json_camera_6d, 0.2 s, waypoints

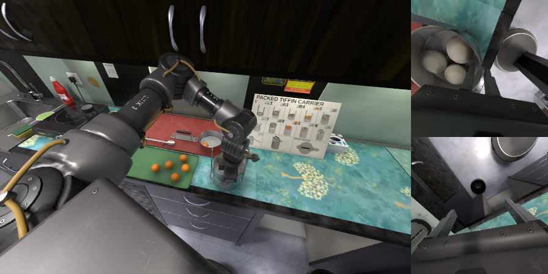R 605 313 152, 0 72 69, -84 -38 39, 110. L 95 175 624, 0 72 69, -15 69 -71, 22. Base. Head 33 44. Camera 658, 0 -72 -69
{"right": {"position": [0.605, 0.313, 0.152], "rotation": [-0.540, 0.585, -0.605, -0.842, -0.375, 0.388], "gripper": 0.110}, "left": {"position": [0.095, 0.175, 0.624], "rotation": [0.989, 0.104, -0.102, -0.146, 0.687, -0.712], "gripper": 0.022}, "base": [0.000, 0.000, 0.000], "head": [0.570, 0.768]}

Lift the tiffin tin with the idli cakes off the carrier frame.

{"right": {"position": [0.605, 0.313, 0.152], "rotation": [-0.540, 0.585, -0.605, -0.842, -0.375, 0.388], "gripper": 0.110}, "left": {"position": [0.095, 0.175, 0.623], "rotation": [0.989, 0.104, -0.102, -0.146, 0.687, -0.712], "gripper": 0.000}, "base": [0.000, 0.000, 0.000], "head": [0.570, 0.768]}
